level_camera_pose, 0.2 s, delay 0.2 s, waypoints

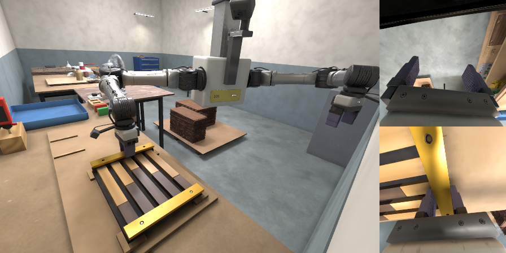R -225 371 566, -1 100 -1, -65 0 76, 33. L 603 227 615, 0 100 0, -92 0 -39, 94. Base. Camera 436, 2 41 91, 100 -5 0
R444593392499600499435500576033 L651557404500600500408500461094 B500500500

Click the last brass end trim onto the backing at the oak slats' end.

R444596392499600499435500576000
